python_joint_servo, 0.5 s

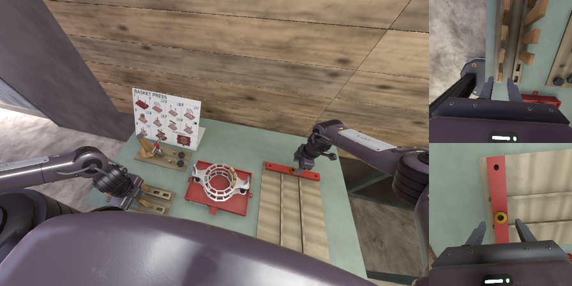R joints 76 28 -114 50 -58 10 26, 576 -293 86, 0 0 -100, -100 -1 0, 66. L joints 85 103 -126 132 -57 -25 22, 215 360 156, -1 0 -100, 100 0 -1, 30. Torso joints 855. Base. Camera 125 20 791, 56 15 -82, 26 -97 0
right.servo_j([1.324, 0.497, -1.995, 0.867, -1.010, 0.167, 0.455])
right.gripper.move(0.066)
left.servo_j([1.484, 1.789, -2.193, 2.305, -0.997, -0.434, 0.384])
left.gripper.move(0.030)
torso.move(0.855)
base.move(0.000, 0.000, 0.000)

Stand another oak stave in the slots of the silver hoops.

right.servo_j([1.325, 0.499, -1.995, 0.870, -1.010, 0.166, 0.455])
left.servo_j([1.313, 1.662, -2.199, 2.212, -0.780, -0.463, 0.350])
